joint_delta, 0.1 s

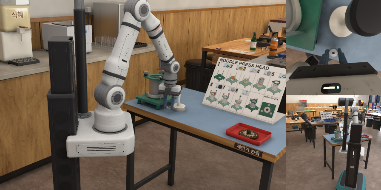R joints -33 16 131 0 33 -31, 377 208 41, 0 0 -100, 90 -43 0, 29. Torso joints 392. Base. Camera 49 -1415 656, 11 94 -32, 99 -11 3

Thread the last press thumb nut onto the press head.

R478449471499581288471 B500500500
